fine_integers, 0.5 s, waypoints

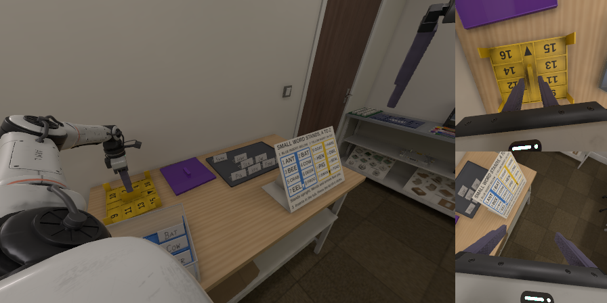R 562 35 521, 40 6 -91, 14 -99 0, 128. L 174 794 76, 0 0 -100, -14 -99 0, 36. Base. Camera 129 68 587, 57 66 -50, 75 -66 0
56160,3487,52100,-30366,-2113,-6489,12800,17359,79447,7560,31328,-2203,-31,3570,0,0,0

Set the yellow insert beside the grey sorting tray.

56175,3511,52091,-30370,-2114,-6488,12800,17277,79587,4089,31336,-2171,-33,3570,26,1,0
